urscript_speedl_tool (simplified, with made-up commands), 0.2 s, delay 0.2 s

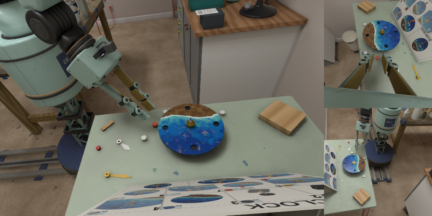R -100 415 419, 57 80 -19, -32 0 -95, 34. Camera 493, -7 70 71, 99 11 0

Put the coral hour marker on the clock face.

speedl(in_tool([-0.009, -0.001, 0.048, 0.00, 0.00, 0.00]), a=5)
rq_move(206)
